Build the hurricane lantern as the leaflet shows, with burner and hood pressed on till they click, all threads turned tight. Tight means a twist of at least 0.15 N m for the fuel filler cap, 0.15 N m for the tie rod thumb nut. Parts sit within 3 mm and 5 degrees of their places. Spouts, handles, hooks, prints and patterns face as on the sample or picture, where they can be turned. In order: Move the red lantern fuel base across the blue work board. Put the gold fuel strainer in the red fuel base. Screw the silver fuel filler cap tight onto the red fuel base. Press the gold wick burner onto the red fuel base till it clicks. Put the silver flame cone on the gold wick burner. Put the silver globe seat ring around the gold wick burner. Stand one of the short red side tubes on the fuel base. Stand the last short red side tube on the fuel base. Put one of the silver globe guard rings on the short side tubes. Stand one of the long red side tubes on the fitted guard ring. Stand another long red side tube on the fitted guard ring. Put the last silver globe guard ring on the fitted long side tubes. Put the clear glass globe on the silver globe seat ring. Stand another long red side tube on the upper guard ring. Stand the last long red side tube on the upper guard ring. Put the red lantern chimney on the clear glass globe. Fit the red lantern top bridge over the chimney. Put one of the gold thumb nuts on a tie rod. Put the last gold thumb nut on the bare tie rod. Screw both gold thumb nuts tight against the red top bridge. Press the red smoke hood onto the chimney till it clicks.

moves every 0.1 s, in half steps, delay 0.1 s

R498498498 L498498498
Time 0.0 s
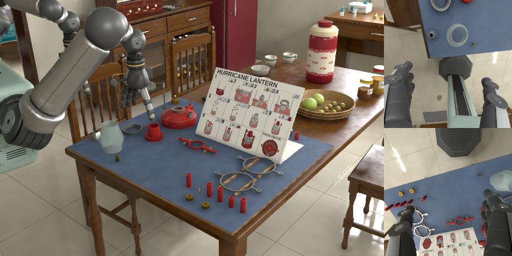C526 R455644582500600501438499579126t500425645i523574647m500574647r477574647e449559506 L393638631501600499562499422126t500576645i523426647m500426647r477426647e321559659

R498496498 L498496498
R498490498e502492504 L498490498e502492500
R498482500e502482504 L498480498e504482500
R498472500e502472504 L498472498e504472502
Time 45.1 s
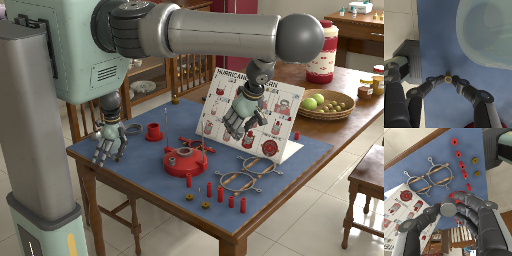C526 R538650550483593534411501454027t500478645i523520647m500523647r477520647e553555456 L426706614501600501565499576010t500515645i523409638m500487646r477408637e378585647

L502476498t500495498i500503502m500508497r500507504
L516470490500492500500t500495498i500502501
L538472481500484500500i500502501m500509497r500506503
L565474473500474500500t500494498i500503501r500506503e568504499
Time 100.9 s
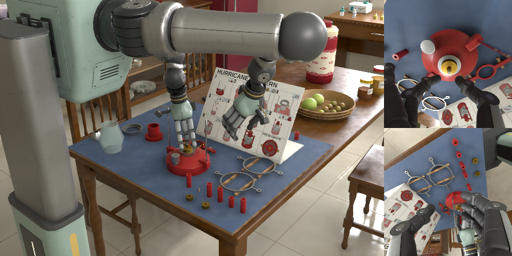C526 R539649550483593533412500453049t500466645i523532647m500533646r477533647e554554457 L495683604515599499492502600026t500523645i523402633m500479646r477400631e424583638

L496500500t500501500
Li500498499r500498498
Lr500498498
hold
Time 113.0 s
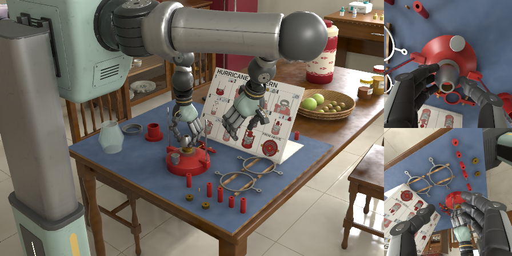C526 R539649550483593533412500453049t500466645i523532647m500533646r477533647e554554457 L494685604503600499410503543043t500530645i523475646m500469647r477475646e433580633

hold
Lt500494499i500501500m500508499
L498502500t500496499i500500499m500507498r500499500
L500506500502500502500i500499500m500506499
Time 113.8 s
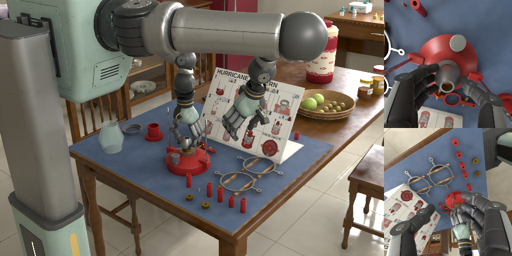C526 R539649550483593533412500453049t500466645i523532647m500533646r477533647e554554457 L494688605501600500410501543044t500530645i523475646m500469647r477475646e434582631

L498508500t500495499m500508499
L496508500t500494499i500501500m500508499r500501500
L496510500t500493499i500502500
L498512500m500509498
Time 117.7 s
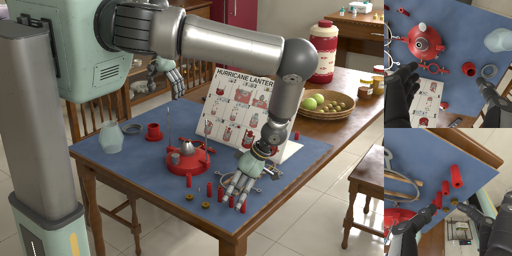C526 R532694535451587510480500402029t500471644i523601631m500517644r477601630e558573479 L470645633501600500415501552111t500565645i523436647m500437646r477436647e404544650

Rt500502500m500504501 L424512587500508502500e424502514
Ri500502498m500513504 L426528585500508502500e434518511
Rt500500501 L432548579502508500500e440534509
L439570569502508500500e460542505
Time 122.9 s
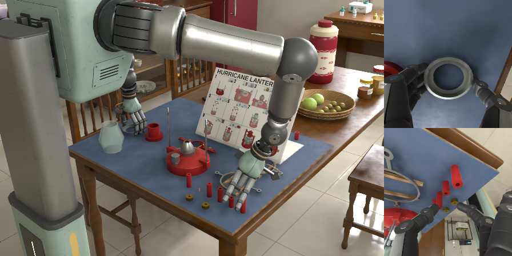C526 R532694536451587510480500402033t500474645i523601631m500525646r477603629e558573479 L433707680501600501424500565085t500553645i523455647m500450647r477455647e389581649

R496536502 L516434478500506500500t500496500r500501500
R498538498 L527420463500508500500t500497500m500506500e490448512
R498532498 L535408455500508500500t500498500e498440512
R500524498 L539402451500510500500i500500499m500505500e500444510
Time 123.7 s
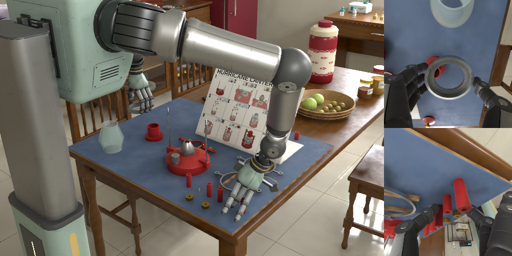C526 R531705536451587510480500402033t500474645i523601631m500525646r477603629e556580485 L446670663501600501432500574087t500555645i523455646m500451646r477455646e384557653

L541402449500510500500e524450498
L543408445498512500500e534452497
L553422435498512500500e548462495
L559440425500514502500t500498500e562472493
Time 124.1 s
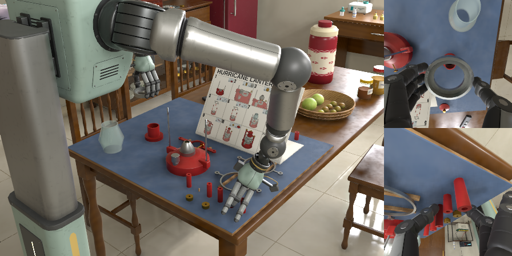C526 R532705536451587510480500402033t500474645i523601631m500525646r477603629e556580485 L454652653502600501438500578087t500555645i523455646m500451646r477455646e387549652

L568462417500516500500e576482490
L572484413500518500500e588488484
L574494407498518500500e601476474
L574498407498518500500e601480468
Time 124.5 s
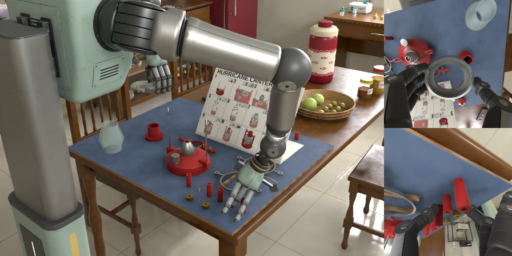C526 R532705536451587510480500402033t500474645i523601631m500525646r477603629e556580485 L471643632501600501449500586087t500556645i523455646m500451646r477455646e408542648

L572500409500518500500e601496462
L568504411500518500500e593508460
L564520417500516498500e587522458
L555544429500514498500e579538458
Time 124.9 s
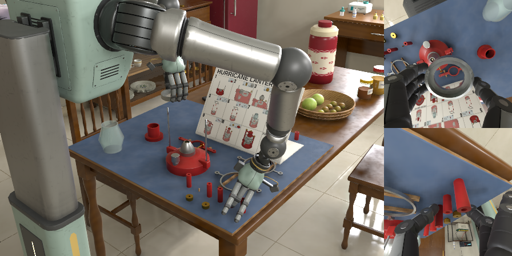C526 R532706536451587510480500402033t500474645i523601631m500525646r477603629e556580485 L487644612500600501461499592087t500556644i523455646m500451646r477455646e429543639

L537574453498510498500e559552467
L516598478e534570479
L502610494500502498500e520586486
L496612500e514584486
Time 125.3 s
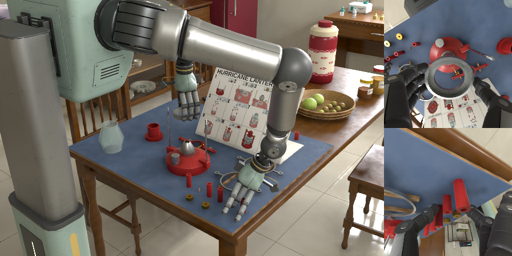C526 R532706536451587510480500402033t500474645i523601631m500525646r477603629e556580485 L495662603500600500467500594087t500556644i523455646m500451646r477455646e438558634

L496598500e514566482
L496584500
L498560500
L496542500
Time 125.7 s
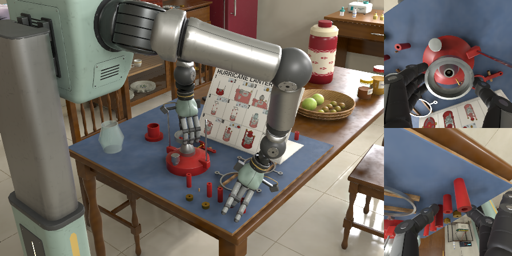C526 R532705536451587510480500402033t500474645i523601631m500525646r477603629e556580485 L495682604501600500467500594087t500556644i523455646m500451646r477455646e440568631

L496520500
L496504500
hold
hold
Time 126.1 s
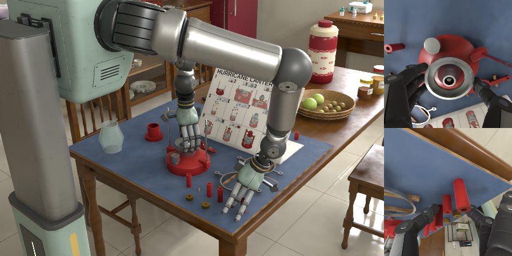C526 R532705536451587510480500402033t500474645i523601631m500525646r477603629e556580485 L495688604501600500467500594087t500556644i523455646m500451646r477455646e440572630

hold
hold
hold
L496498502
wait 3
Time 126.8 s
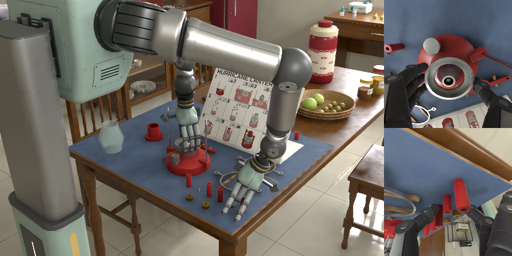C526 R532705536451587510480500402033t500474645i523601631m500525646r477603629e556580485 L495688604501600500467500594087t500556644i523455646m500451646r477455646e440572630

Rt500503500i500502498m500497500 L498502498
Rt500507500m500493500 L498508496
Rt500510500m500490500 L498510496498500502500
Rt500502500m500498500 L498510498
Rt500506498i500501499m500491497r500497502 L498508500
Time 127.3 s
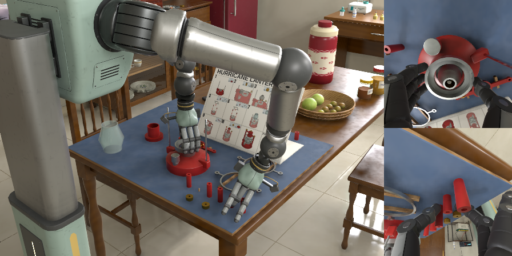C526 R532705536451587510480500402023t500479645i523600632m500519647r477603629e556580485 L495689604500600500467500594087t500556644i523455646m500451646r477455646e441574629

Rt500502500i500503497m500498500r500500501 L498508500
Rt500504500i500503497m500497500 L498508500
Rt500501500m500499500 L496510500
Rt500506498i500501499m500491497r500497503 L496510500
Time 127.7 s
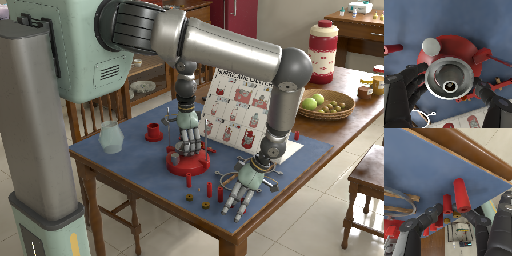C526 R532705536451587510480500402015t500482645i523599632m500515646r477602629e556580485 L495692604500600500467501594087t500556644i523455646m500451646r477455646e441576628

Rt500510496i500498502m500483493r500494505 L496510500
Rt500512495i500495504m500482492r500494505 L498510500
Rt500513495i500494505m500482492r500494505 L498510500
Ri500494504r500494505
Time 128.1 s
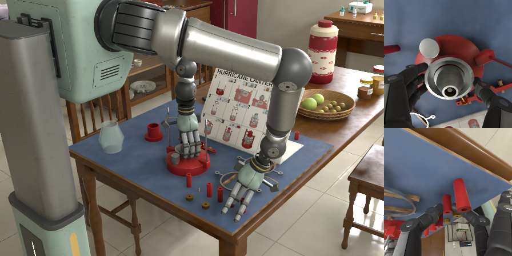C526 R532705536451587510480500402012t500483644i523597635m500513645r477597633e556580485 L495694604500600500467500594087t500556644i523455646m500451646r477455646e441577628

Ri500495503r500493505
Ri500497502r500494504
hold
R498494500r500496503 Lm500503500
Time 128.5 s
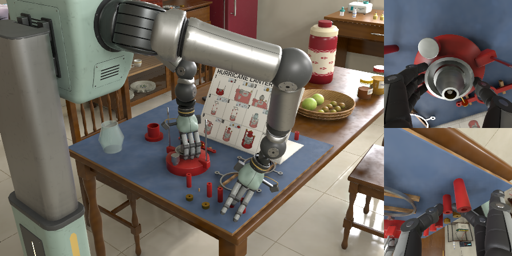C526 R532705536451587510480500402011t500484644i523586642m500513645r477589640e556580485 L495695604500600500467500594087t500556644i523455646m500451646r477455646e441578627

R498474500r500495503 Lt500499500m500501500
R498448502r500497502 Lt500501500m500499500
R494420506500502500500r500500499 Li500499500r500499500
R490400514500506500500r500500499 Lt500501500i500498500m500499500r500498500
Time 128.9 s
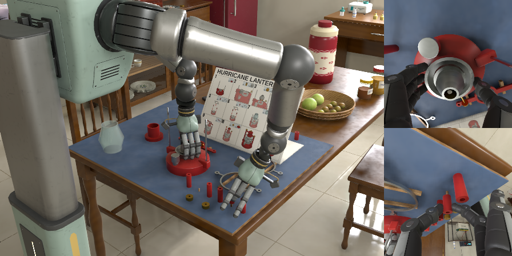C526 R532698536451587511479500402011t500484644i523587642m500513645r477585642e557574480 L495695604500600500467501594089t500556644i523455646m500450646r477455646e441578627

R483398532500514500500r500499500 Lt500502500m500499500
R477404552500522500500r500495503 L496494500t500504500i500496500m500497500r500496500
R471416569500530502500r500494503e504474498 L496476502t500505500i500491500m500494500r500491500
R464426583500536502500 L496454506500500498500t500506500i500488500m500491500r500488500
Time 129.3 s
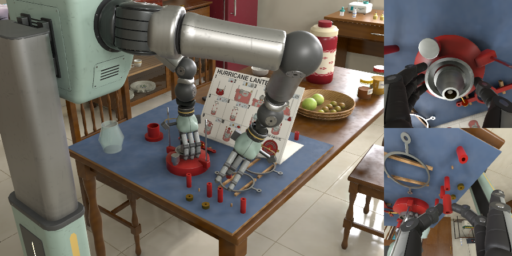C526 R529678543453587516469501405011t500484644i523587642m500513645r477584642e558567473 L495695603500600500467500594092t500558645i523453646m500449646r477453646e441577628

R462432585498538502500 L486438520502506496500t500504500i500490500r500490500e483450528
R462432585498538502500i500502499r500498501 L473428533502512494500t500501500
R462430587500538500500 L463416547502516492500
R462430587500538500500 L457408555502518490500t500499500
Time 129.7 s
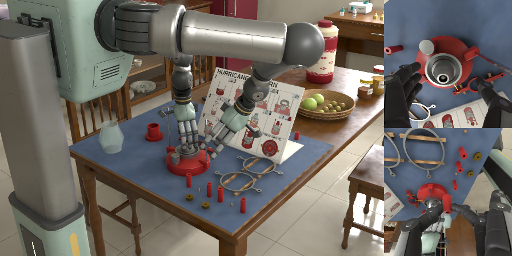C526 R521661565459587529441499420011t500484644i523587641m500513645r477579645e559563478 L492680609504600501473500596104t500562645i523441646m500440646r477441646e432563638

R464434581500536502500 L457408559502518490500
R467440573502534502500 L457406559502518490500e421426538
R473454557500528502500 L457406557502520490500
R479464546500522500500 L455406557500520490500
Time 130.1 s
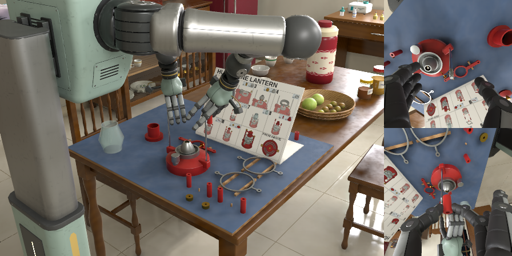C526 R515649581467586538423499436011t500484644i523588640m500513645r477578645e560562485 L483662620511599502485500599104t500562645i523440646m500440646r477440646e419551645

R485490528502512500500 L443418555500522488500
R492512514502506500500 L425430553500526486500
R496514504 L405462542500528486500e356484509
L391490530498530484500e340512499
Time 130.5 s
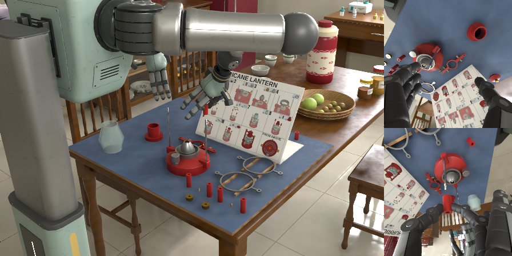C526 R512646588471586542417499445011t500484644i523588640m500513645r477578645e560562491 L471644633521598499503500600104t500562645i523440646m500440646r477440646e392540651

R498500498500500500500 L388508522498530484500e332544487
L392514518498528484500e347552469
Re500496508 L410516514496524488500e381544464
L432512509496520490500e413540464
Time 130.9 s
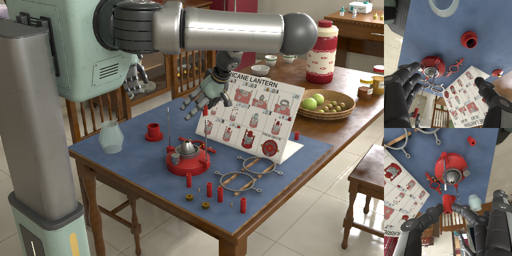C526 R512647588471586542416499445011t500484644i523588640m500513645r477578645e560562491 L448644638532594492525499597104t500562645i523440646m500440646r477440646e356547648

R502498498500500500500 L456516505498514494500
R500500496 L478520502500506498500
L492514500
L498504498
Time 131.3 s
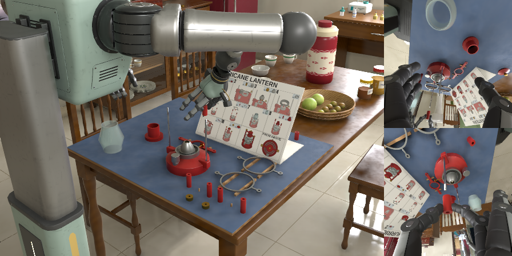C526 R512646588471586542416499445011t500484644i523588640m500513645r477578645e560562492 L437648640536592487535499594104t500562645i523440646m500440646r477440646e342553642

hold
hold
hold
hold
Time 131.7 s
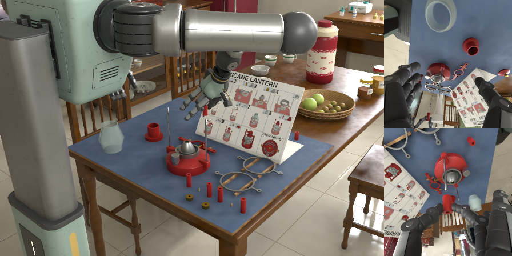C526 R512646588471586542416499445011t500484644i523588640m500513645r477578645e560562492 L437649640536592487535499594104t500562645i523440646m500440646r477440646e342553642

hold
L502498498
R500498496
L500498496
hold
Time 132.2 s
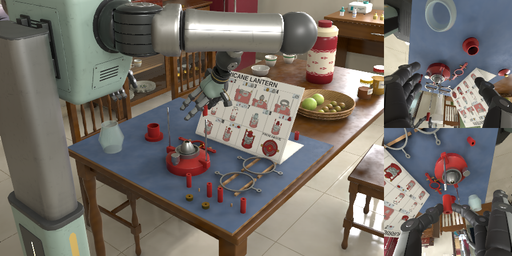C526 R512646588471586542416499445011t500484644i523588640m500513645r477578645e560562492 L437649640536592487535499594104t500562645i523440646m500440646r477440646e343553642

hold
R500506498
R500512498500500502500
R500512498
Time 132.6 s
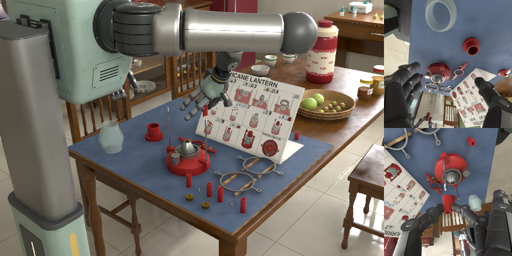C526 R512647588471586542416498445011t500484644i523588640m500513645r477578645e560562492 L437649640536592487535499594104t500562645i523440646m500440646r477440646e342553642

R500510498
R500508498
R500508498
R500508498
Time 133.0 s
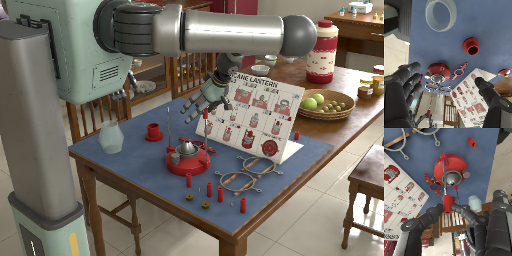C526 R512650588470586542416498445011t500484644i523588640m500513645r477578645e560563492 L437649640536592487535499594104t500562645i523440646m500440646r477440646e342553642

R500510498
R498508498
R498504498
R500500498
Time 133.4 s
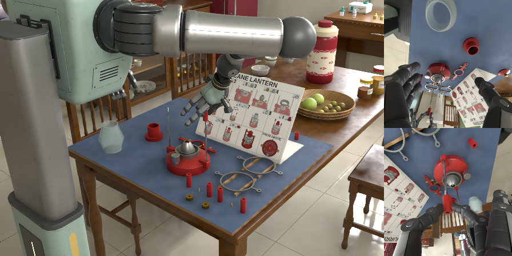C526 R512652588470586542416498445011t500484644i523588640m500513645r477578645e559565492 L437649640536592487535499594104t500562645i523440646m500440646r477440646e342553642

R500500496
hold
hold
R500520498
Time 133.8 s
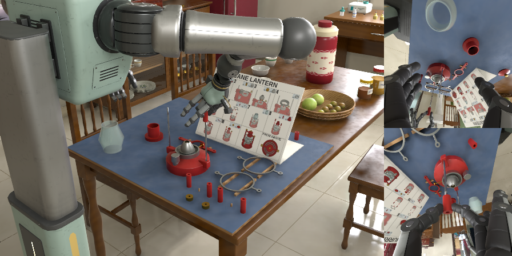C526 R512652588470586542416498445011t500484644i523588640m500513645r477578645e559565492 L437649640536592487535499594104t500562645i523440646m500440646r477440646e342553642

R500544498
R500562498
R498574498e492534520
R498580498e490538520
